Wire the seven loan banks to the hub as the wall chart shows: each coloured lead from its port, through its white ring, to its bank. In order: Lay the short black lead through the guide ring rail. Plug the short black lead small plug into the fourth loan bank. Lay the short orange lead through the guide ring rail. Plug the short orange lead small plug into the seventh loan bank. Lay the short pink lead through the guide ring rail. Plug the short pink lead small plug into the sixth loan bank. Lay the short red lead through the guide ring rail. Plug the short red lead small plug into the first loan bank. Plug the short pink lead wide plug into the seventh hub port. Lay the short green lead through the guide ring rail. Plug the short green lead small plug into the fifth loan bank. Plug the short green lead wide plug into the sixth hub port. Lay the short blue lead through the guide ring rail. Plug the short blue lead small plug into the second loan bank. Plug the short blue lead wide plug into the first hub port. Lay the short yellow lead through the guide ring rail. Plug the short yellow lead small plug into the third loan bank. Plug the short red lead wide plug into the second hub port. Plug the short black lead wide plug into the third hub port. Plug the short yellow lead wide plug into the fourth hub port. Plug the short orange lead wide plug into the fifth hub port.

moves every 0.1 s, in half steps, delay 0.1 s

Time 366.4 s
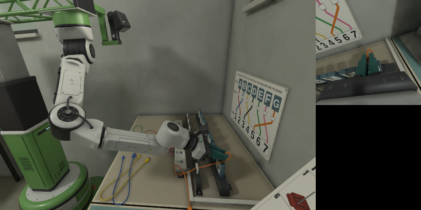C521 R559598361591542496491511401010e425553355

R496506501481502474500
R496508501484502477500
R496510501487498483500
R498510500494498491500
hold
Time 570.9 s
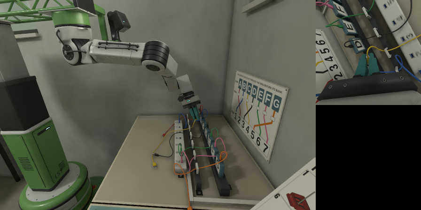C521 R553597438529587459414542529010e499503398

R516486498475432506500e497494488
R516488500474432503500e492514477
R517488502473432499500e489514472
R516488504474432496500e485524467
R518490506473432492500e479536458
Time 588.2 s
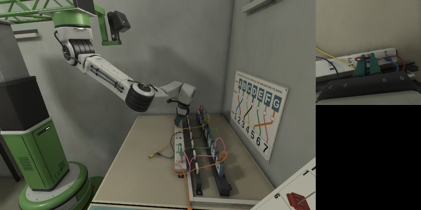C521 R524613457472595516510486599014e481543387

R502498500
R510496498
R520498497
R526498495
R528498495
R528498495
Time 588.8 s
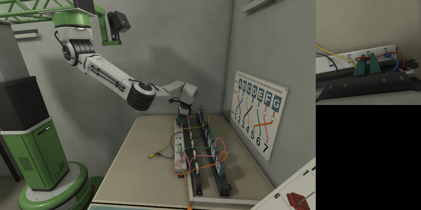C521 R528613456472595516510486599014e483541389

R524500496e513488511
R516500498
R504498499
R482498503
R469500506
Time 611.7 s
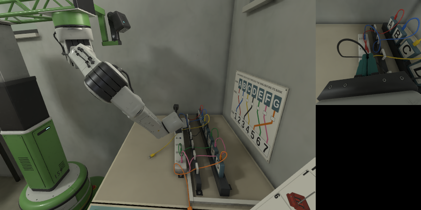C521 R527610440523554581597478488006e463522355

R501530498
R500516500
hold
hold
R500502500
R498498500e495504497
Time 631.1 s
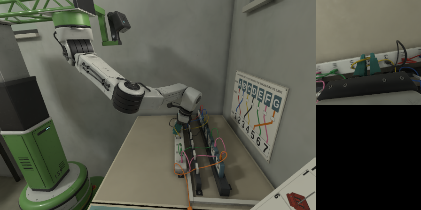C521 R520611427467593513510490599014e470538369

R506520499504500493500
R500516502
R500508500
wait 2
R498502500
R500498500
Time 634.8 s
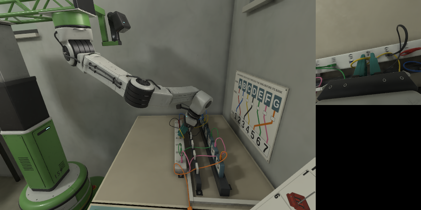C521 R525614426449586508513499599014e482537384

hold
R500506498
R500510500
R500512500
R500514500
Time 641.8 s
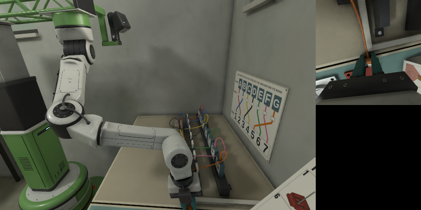C521 R520626333517599498598483490020e429545350

hold
R498500500500500500497
hold
hold
hold
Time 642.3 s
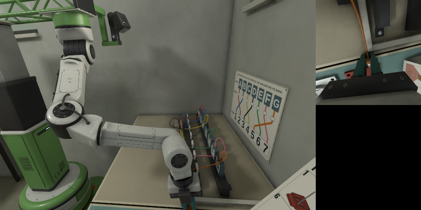C521 R520626333517599498598483490016e429545350

hold
R499472502500496500500
R494444508502490501500
R483428521505476503500e478460473
R471434540510462508500
R464444553513452511500
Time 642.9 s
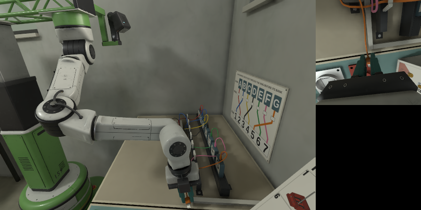C521 R517614337515599504599485505016e425538346

R461456564514448513500
R459468573512446513500
R458480579510446514500e503474489
R461486580508446514500
R461486580508446516500
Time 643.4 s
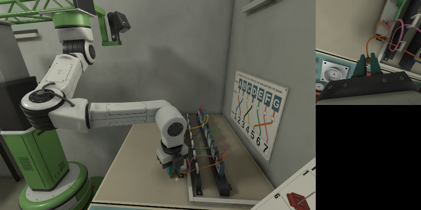C521 R507606356498599516587494549016e423532343

R459486581506446517500
R461486574504450515500
R475492548503468512500
hold
R499500502500498502500
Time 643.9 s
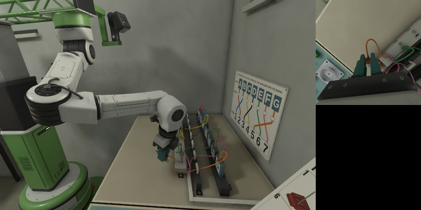C521 R499604370482597516566500575016e428529342

hold
hold
R508486533503480505500e534488504
R515474566509458510500e567480510
R516478585510452514500e581484518
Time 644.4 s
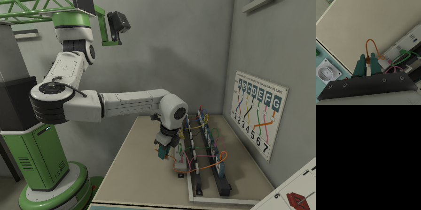C521 R501601377476596516554500584016e434527343

R508488580508456514500e576492524
R503496578505460513500
R502502574503462514500
R501506574503462514500
R501506568503466512500
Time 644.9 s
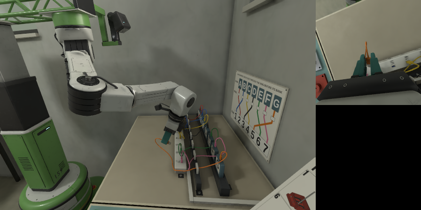C521 R502600397460591508520500598016e453527351

R501504543501480506500
R500502516500492502500
hold
hold
R496522524501502510500
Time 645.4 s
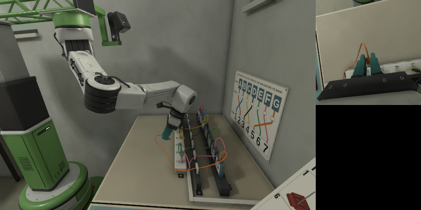C521 R503601402456590505511500599016e458528354

R493544545503502518500
R499556552503500520500
R510554539503500518500e547528554
R524552523502500514500
R534544506500500508500
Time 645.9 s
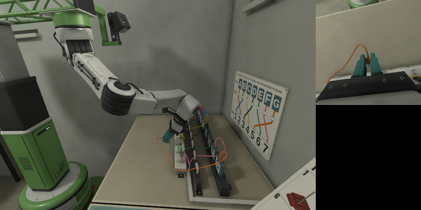C521 R504614412443582507511500599016e469536367

R531524498
R524504498499500496500
R518492499499500490500
R520490497499500488500
R520490497498500486497
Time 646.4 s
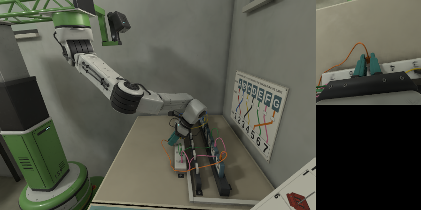C521 R511616412445583506511500599015e472536370

R522492498498500486500
R520496497499500488500
R516498498499500490500
hold
hold
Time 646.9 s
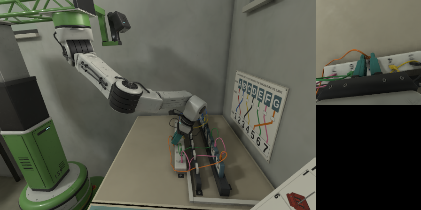C521 R515615411453588506511500599015e471535368

R502500500
hold
hold
hold
hold
R490478501499484496492
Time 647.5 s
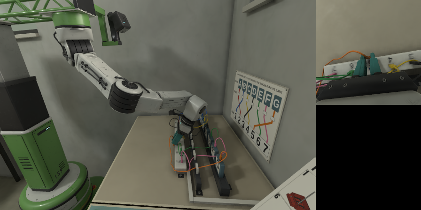C521 R515615411453588506511500599015e471535369

R480458503497466495492
R482460503497446495492e514462492
R492476502497432495500e526462506
R498486500497426497500
R502490500499426496500
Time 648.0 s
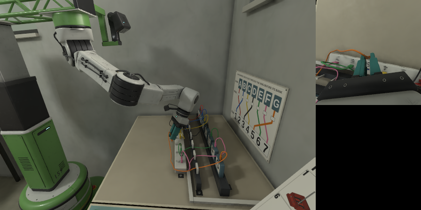C521 R512608412459590485469502595014e474529367

R504492499499426496500
R502492500500424494500
R502494500500424494500e507470494
R502494500501426496500
R504494499503426495500
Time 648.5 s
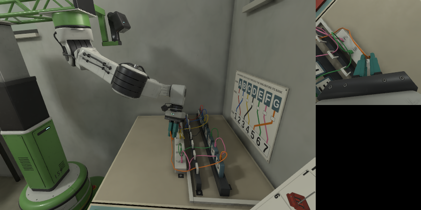C521 R513606411485591462413505549014e477521367

R506494499503426495500
R510496498503426495500e493464481
R514496498505424497500e491460480
R515496496506424499500e485460475
R518498497506426499500e480464472
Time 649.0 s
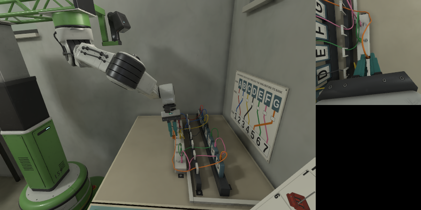C521 R516605411513593465402508483014e475512362

R518498499506426499500e478464473
R520498497506426499500e474468472
R520498497506424499500e459486463
R520498499506424500500e450500459
R518498499506426500500e454500464
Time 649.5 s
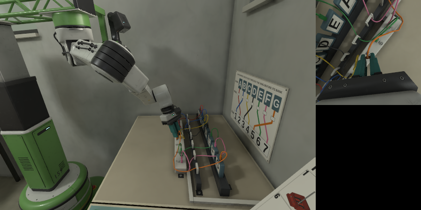C521 R521605410531594486434510425014e467506354

R521500501507426502500e460502471
R516512500505430503500e475496482
R513520501504438501500e483506490
R508516500502460500500e488508493
Re493506496
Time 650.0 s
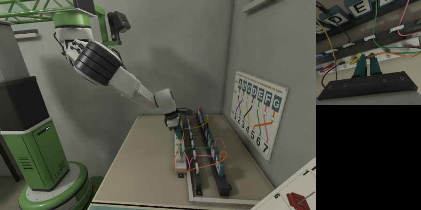C521 R525608410531595508483513402014e460507350

R500500500
hold
hold
R498510500
R498520500500500502500
R500526500
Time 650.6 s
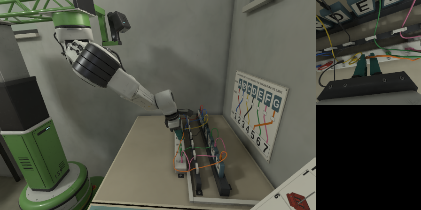C521 R525610410531595508484513402014e460509350

R500524500
R500516500
hold
R498510500
hold
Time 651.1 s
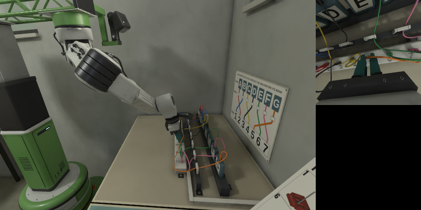C521 R525613410531595508484513402014e460511351

hold
R500506500e496512499
R504504499e491520498
R506504499e491520498
R507504496e491516498
R504502493e493510498
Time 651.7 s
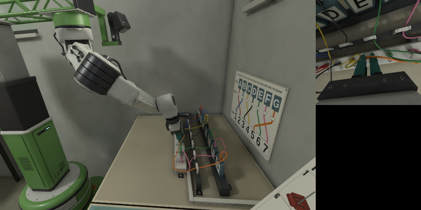C521 R526613410530595508484513402014e459514350

R502502491
R502500491498500499500
hold
hold
R500502498498498490500
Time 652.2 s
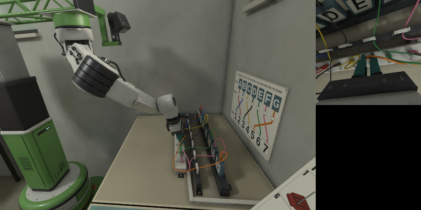C521 R526613409530595509485514402014e458514350

R500504500496496483500
R498504500494504483500
R498504500493512487500
R496504501490504484500
R494506501487494481500
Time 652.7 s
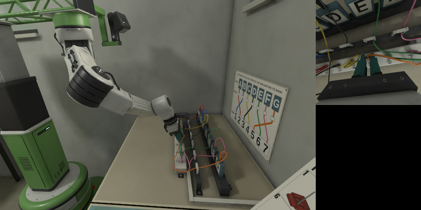C521 R526613410542591503484511402014e452523349

R495506503486496479500
R493506504486502477500
R493508504487502481500
R493508504490498486500
R494508501494498493500
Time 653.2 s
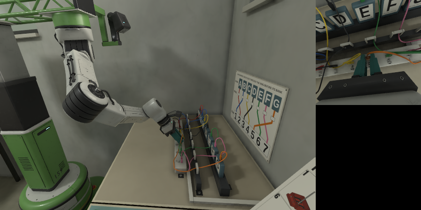C521 R525613410559580493487501401014e446534350

R496506501
hold
hold
R498508500
R498512500
R498516500
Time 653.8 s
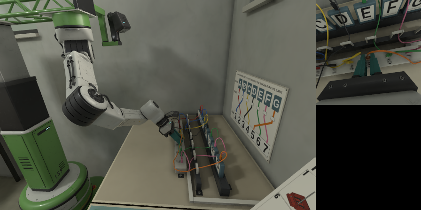C521 R524614411562578492487500401014e445535350

R498520500
R500524500
R500528500
hold
hold
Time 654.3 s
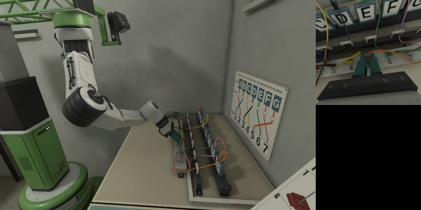C521 R524615411563577492487500401014e445536351

R500516500
R500510500
R500508500
hold
hold
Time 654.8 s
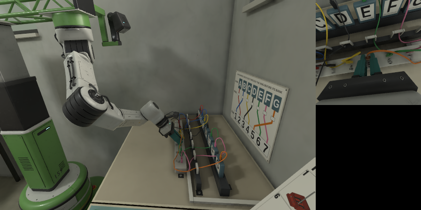C521 R524615411562578492487500401014e445536351

R496504501
R492500502
R492502502
R494504501
R496508501
R496512501
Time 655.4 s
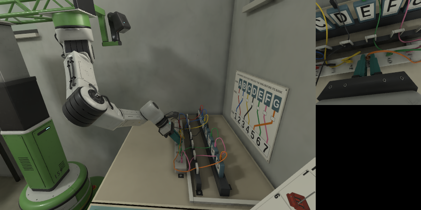C521 R524615411562578492487500401014e445536351

R496516501
R496520501
R496522501
R496520501
hold
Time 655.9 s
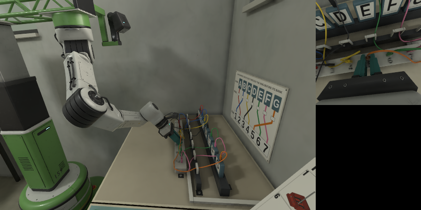C521 R524616411563578492487500401014e445537351

R496516501
R496510501
R496502501
R496500501
hold
hold
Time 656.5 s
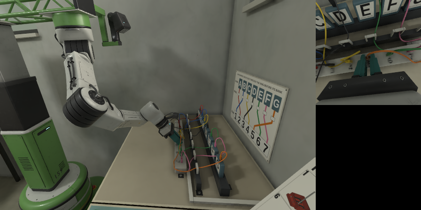C521 R524616411561579492487500401014e445536351

R500500500500500500500
hold
hold
hold
R500500500500500500510
R500500500500500500509
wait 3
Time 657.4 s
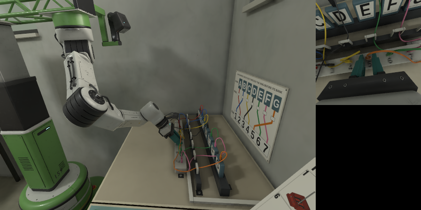C521 R524616411561578492487500401023e445536351

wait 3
R480476503500500502500
R462454506
R455434503
R459424500
R457418493
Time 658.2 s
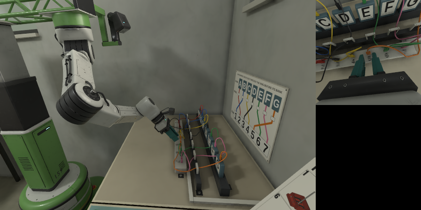C521 R517606412561579492487500401023e442529346

R452422481
R443444463
R439468448e413460467
R436484438e397464471
R442490443e405460477
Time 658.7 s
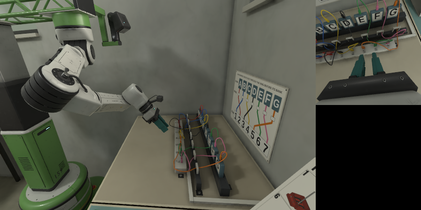C521 R503591403561579492487500401023e424516338

R462496464
R486498487
R500500498
hold
hold
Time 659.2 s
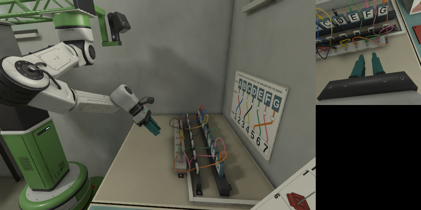C521 R496590397561579492487500401023e416512336

hold
hold
hold
hold
hold
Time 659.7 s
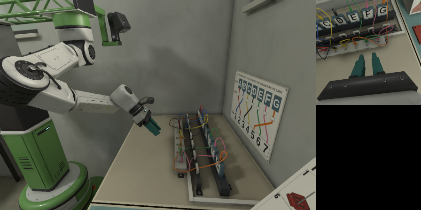C521 R496590397561579492487500401023e416512336

hold
hold
hold
hold
hold
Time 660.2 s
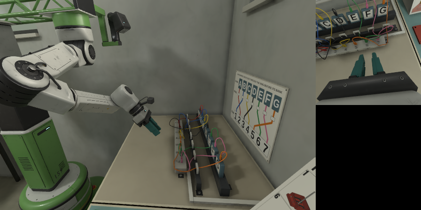C521 R496590397561579492487500401023e416512336

done
